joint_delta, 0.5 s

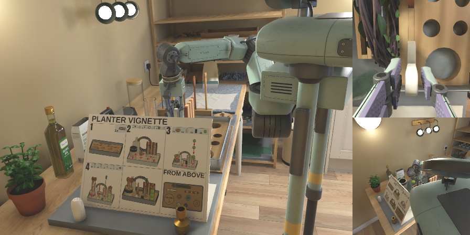R joints 66 114 -70 123 -67 99 -48, 599 -20 213, 6 -17 -98, -94 -33 0, 28. Torso joints 616. Base. Camera -44 840 625, 56 -74 -37, -81 -58 -7

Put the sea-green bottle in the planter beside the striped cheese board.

R501518533470529528486500 B500500500
